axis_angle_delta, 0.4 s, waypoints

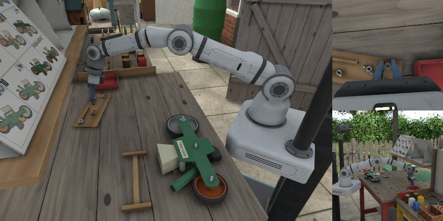R 813 260 22, 20 18 -96, 67 -74 0, 21. Base. Camera 51 865 568, 41 -71 -57, -87 -50 0

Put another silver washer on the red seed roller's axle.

position: -0.3 -0.3 1.3; gripper: 1.1
base: 0.0 0.0 0.0
